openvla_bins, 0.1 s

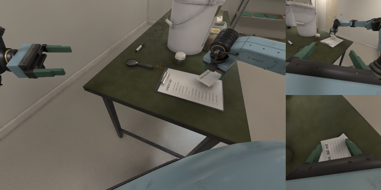R 370 -117 592, 38 35 86, 62 60 -52, 76. L -263 -118 380, 97 -8 21, 19 80 -57, 110. Camera 418, 0 -66 -75

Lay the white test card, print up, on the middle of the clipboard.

114 129 127 128 119 118 171 128 128 128 128 128 128 255
